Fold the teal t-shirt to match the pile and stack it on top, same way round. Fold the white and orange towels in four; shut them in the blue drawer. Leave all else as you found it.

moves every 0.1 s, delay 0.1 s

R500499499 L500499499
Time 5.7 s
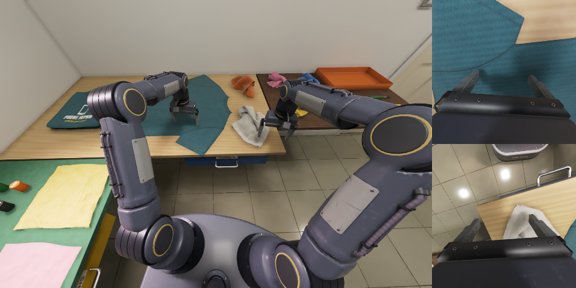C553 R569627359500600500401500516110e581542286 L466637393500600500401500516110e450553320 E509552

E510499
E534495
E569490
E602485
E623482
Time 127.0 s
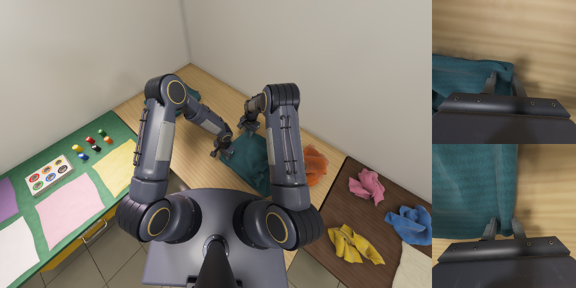C561 R556695380507600494427510567029e552577331 L518695341507600494426509567029e471572333 E503560

R501503497500500501496 L500504498501500501495
L500503497
R502503497500500500495 L500503497500500500495
R502503497 L501504497500500500500
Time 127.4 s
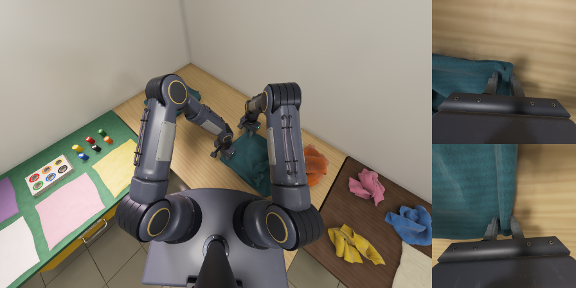C561 R556695379507600494426509567026e552577331 L519695340507600494426509567026e472572332 E503560

R502504497500500500494 L500504497500500501495
R502504496 L501504497
R503504496500500501494 L500504497500500501495
R503504496 L500504497
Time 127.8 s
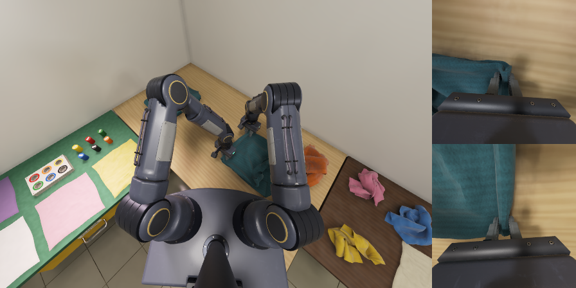C561 R557695379507600494426509567020e552576331 L519695340507600494426509567019e472572332 E503560

R503504495500500500491 L500504497500500500492
R503504495500500500491 L501504496500500500492
R503504495499500500494 L500504497500500501494
R503504496499500500494 L500504496500500501494
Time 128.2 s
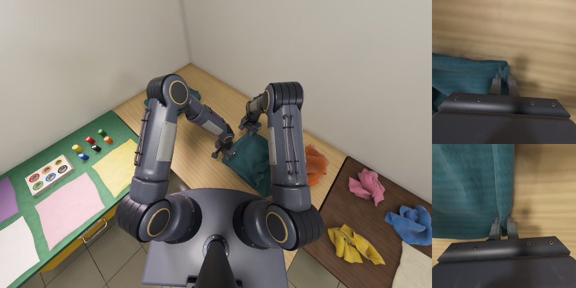C561 R557694378506600495426508567012e553576331 L520694339507600494426509567011e473572332 E503560

R503504496499500500494 L500504496500500501495
R504504496500501500495 L501504496500500500495
R503504497500501500495
hold
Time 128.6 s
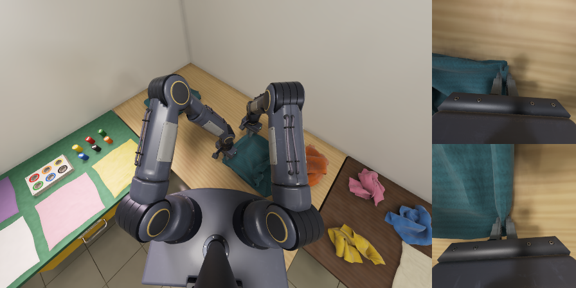C561 R558694377506600494426508567009e554575331 L520694339507600494427509567008e474571332 E503560

hold
R502504498
hold
L500504497500500501500
R503500497501501500500 L501500497501501501500
R503496496502503501500 L501496496501503502500
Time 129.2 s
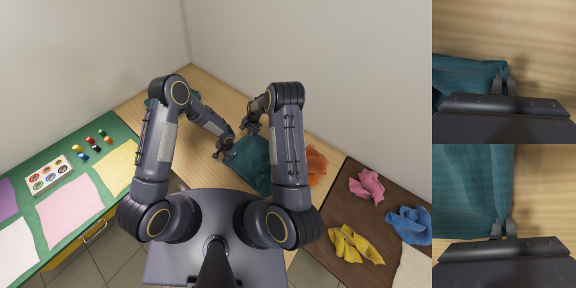C561 R558694377506600494426508567009e554575331 L521694339507600495427509567008e474571331 E503560

R503491496502503502500 L502492496501503502500
R503488496502502502500 L502488496502501503500
R503485497502500502500 L502485496
R502484497502500502500 L502484497502500502500
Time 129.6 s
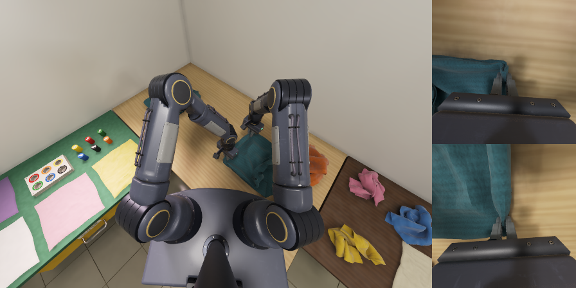C561 R559691376504600496428505570008e555571328 L521691337504600496428505570008e476568329 E503560

R502483498502500502500 L502484497502500502500
R502483497502500502500 L502483496503500503500
R503481496503500502500 L502481496
R503480496503500503500 L503480496502500502500
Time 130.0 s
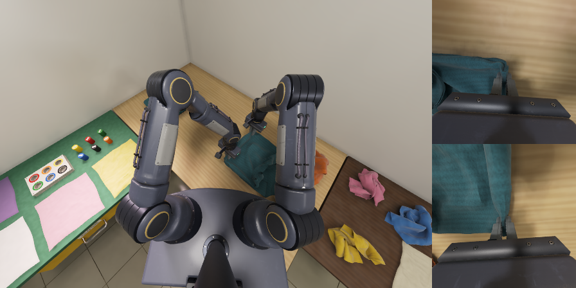C561 R560685375501600499428501570008e559566325 L522685336501600500428501570008e477563325 E503560

R503478496502500503500 L503479496502500503500
R504477495502500502500 L504478495503500503500
R504475494502500502500 L504476495503500503500
R504474494503500502500 L504474494503500502500
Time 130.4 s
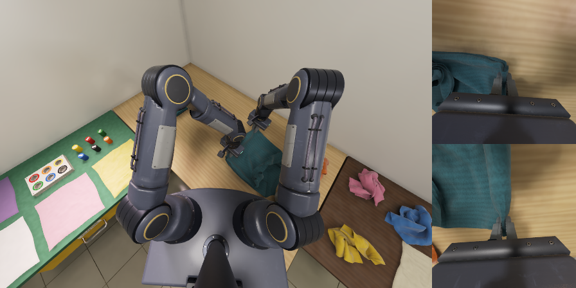C561 R561676374497600503428496569008e562558320 L524676335497600503428496570008e478557320 E503560

R504473494503501503500 L504472494502500502500
R504472495503501503500 L504472494502500503500
R504471495502500502500 L504472495502500503500
R504471494502500502500 L504472494503500503500
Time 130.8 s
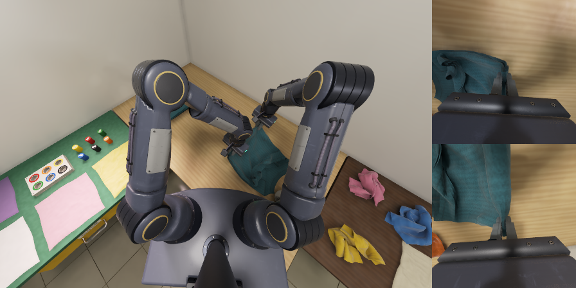C561 R563665372493600507429490570008e567551312 L526665333494600506429491570008e477550314 E503560

R504471494502500503500 L503471494503500503500
R503472495503500503500 L503472494503500503500
R503472495503500503500 L502472495503500503500e495491491
R502473496503500503500 L502473496503500503500e495492491
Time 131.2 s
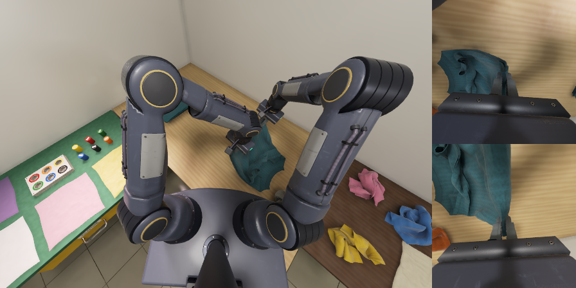C561 R565653370490599510429486569008e571544304 L527653331490599510429485569008e476545307 E503560

R501474497503500503500 L501474497503500503500
R500475497503500503500 L500476497502500503500
R499476498503500503500 L499476499503500503500
R498476499503501503500 L498477500503500503500
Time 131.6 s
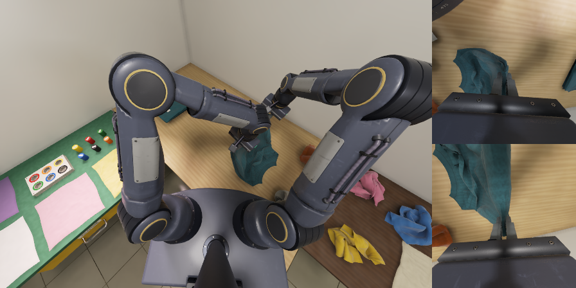C561 R566643369486598514430480568008e574540296 L528643330486598514430480569008e474542303 E503560

R498476500503501503500 L497477499504500503500
R497476499503501503500 L497476500504500504500
R497476499504500504500 L496476500504500504500
R497476500504501504500 L495477501504501504500
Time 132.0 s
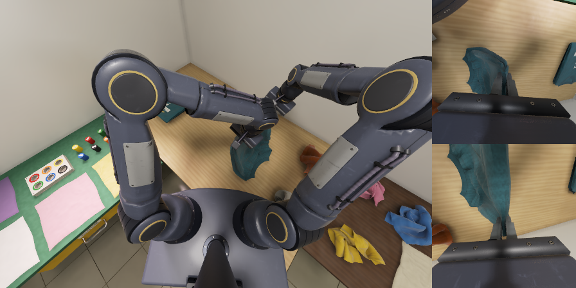C561 R565633368482597518432474568008e576537290 L528633330481596519431473568008e473539299 E503560

R497476500504501504500 L495477502504501504500
R495477501504501504500 L495477502504501504500
R495477501504501504500 L493477502504501504500
R495478500504501504500 L493478502504501504500
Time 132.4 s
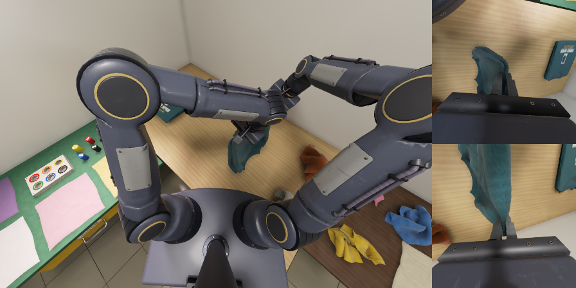C561 R564624369476594524434466567008e578535284 L526624331476594524434466567008e471537295 E503560

R495479500504502504500 L493480503504501504500
R495481501504502503500 L493481503504502504500
R494482501504502503500 L492482503504502504500
R494483501504502503500 L491483503504502503500
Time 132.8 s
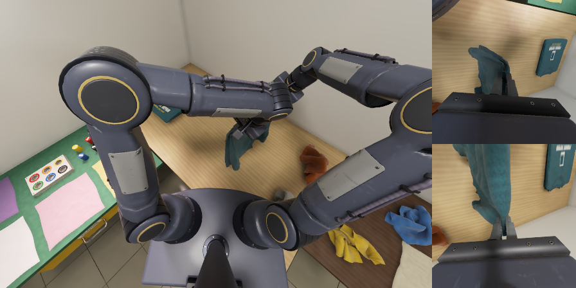C561 R562615370472591530438459567008e579533278 L523614333471591530438458566007e469535292 E503560

R494485501504502503500 L491486503504501503500
R494487501503502503500 L492488503503502503500
R493489501503502503500 L491489504502502502500
R493490501503502502500 L490490505502503502500
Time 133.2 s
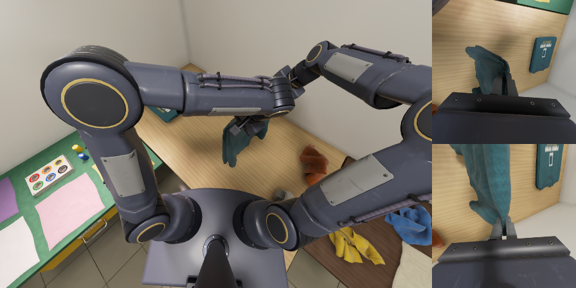C561 R560609370469589534441454566008e580533276 L520609334469588535441453566007e468534290 E503560

R492491501503503502500 L488491507503504502500
R492492501502504502500 L487492507503504502500
R491493501502505502500 L485493508502505502500
R490493501502506501500 L484494509502505502500
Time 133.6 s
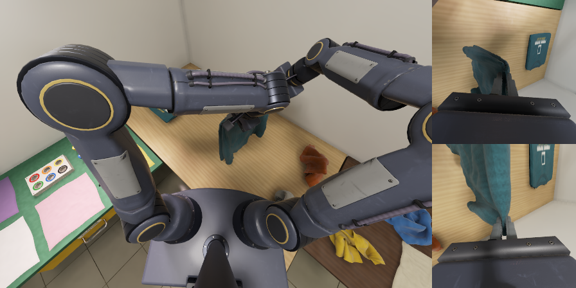C561 R558606371468586539445450567008e580532273 L516606337468587539446450567007e464533288 E503560

R490494502502506501500 L483495510502506501500
R490495502502506501500 L483496510502506501500
R493497501501504501500 L488497507
hold
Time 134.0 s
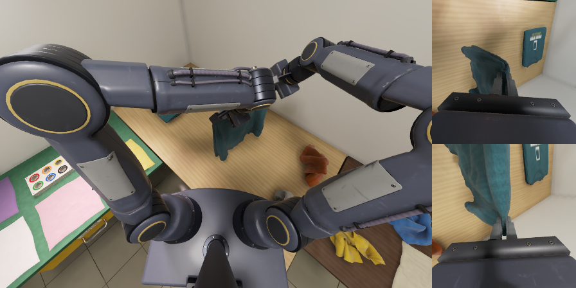C561 R554604372470585544452447570008e579532272 L509604342470585544453447570007e457531286 E503560

hold
L500499499
hold
L499499499500501500500
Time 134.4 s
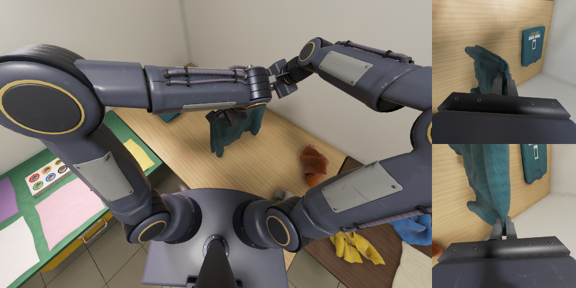C561 R553604373470585544453447571008e579532272 L508604342470585544453447570007e457531286 E503560

hold
hold
hold
hold
